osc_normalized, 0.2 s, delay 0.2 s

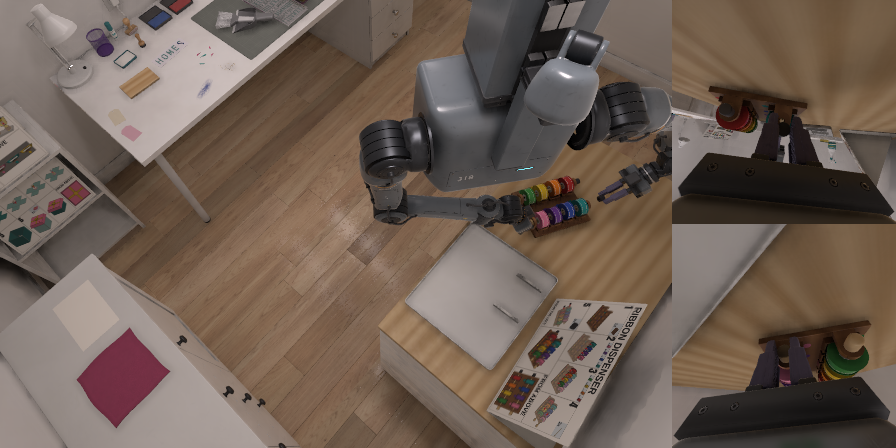R 10 234 47, -9 51 -85, -99 -16 0, 18. L -34 508 62, 13 -78 -61, 99 16 0, 19. Base. Camera 600 -352 1472, -44 -2 -90, 13 99 -9

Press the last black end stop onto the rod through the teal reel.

[0.001, 0.005, 0.000, 0.000, 0.000, 0.000, 0.99, 0.013, -0.065, -0.039, 0.000, 0.000, 0.000, 1.00, 0.000, 0.000, 0.000]
